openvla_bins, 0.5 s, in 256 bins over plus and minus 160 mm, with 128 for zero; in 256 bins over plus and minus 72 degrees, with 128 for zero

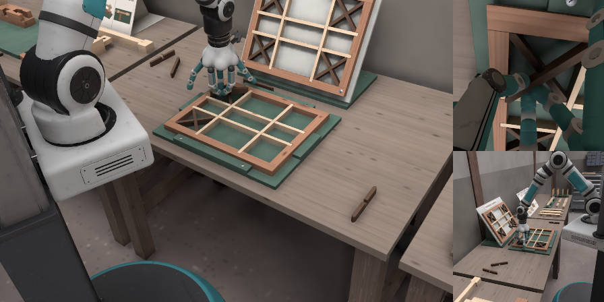R -14 -176 1356, 3 75 66, 8 66 -75, 5, tips 0 -12 146, 95 -31 143, 6 7 146, -6 8 146, -89 -29 145. Base. Camera 769, -8 -77 -63

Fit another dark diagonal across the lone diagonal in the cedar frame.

127 137 135 128 130 126 2 128 128 128 128 128 128 128 128 128 127 128 129 128 128 128 128 128 128
